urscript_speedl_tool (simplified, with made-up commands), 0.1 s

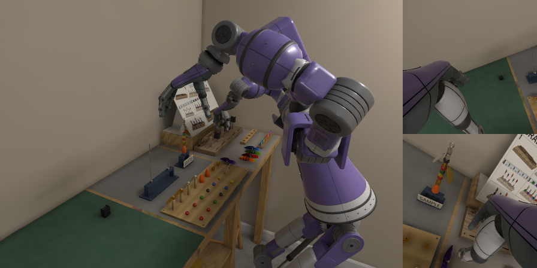R 116 517 1336, 13 99 -9, -76 16 63, 24, tips 15 20 125, 15 74 126, 6 44 74, -10 40 66. L -34 248 749, 0 100 0, 99 0 -14, 96, tips 15 12 123, 21 -106 124, 4 -106 125, -13 -107 122. Base. Camera 711, 1 38 92, 100 -3 0

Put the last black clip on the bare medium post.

right: speedl(in_tool([0.000, 0.000, 0.000, 0.00, 0.00, 0.00]), a=5)
right: rq_move(192)
right: set_thumb([0.000, 0.000, 0.000])
right: set_index([0.000, 0.000, 0.000])
right: set_middle([0.000, 0.000, 0.000])
right: set_ring([0.000, 0.000, 0.000])
left: speedl(in_tool([0.000, 0.000, 0.000, 0.00, 0.00, 0.00]), a=5)
left: rq_move(0)
left: set_thumb([0.000, 0.000, 0.000])
left: set_index([0.000, 0.000, 0.000])
left: set_middle([0.000, 0.000, 0.000])
left: set_ring([0.000, 0.000, 0.000])
set_base([0.095, 0.163, 0.44])
